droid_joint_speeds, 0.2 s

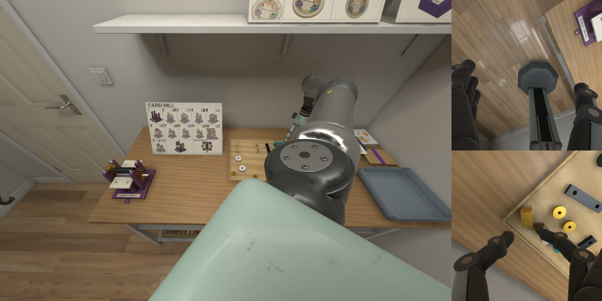R joints 70 93 -106 37 -68 29 -47, 157 -853 93, -1 2 -100, 6 100 2, 34, tips 0 -27 145, 23 102 129, 0 25 146, -23 102 129. L joints 132 21 -130 83 -74 42 -126, 593 190 374, 0 0 -100, 0 -100 0, 126, tips 0 76 145, 23 -74 147, 0 -74 147, -23 -74 147. Torso joints 818. Base. Head -54 48. Camera 98 -69 703, 40 -54 -75, -81 -59 0

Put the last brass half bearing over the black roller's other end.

[-0.02, -0.02, -0.04, -0.04, 0.03, 0.07, 0.00, 0.73, 0.000, 0.000, 0.000, 0.000, 0.000, 0.000, 0.000, 0.000, 0.000, 0.000, 0.000, 0.000, 0.02, 0.01, 0.02, 0.04, -0.01, -0.01, 0.03, 0.00, 0.000, 0.000, 0.000, 0.000, 0.000, 0.000, 0.000, 0.000, 0.000, 0.000, 0.000, 0.000, 0.000, 0.000, 0.000, 0.00, 0.00, 0.00]
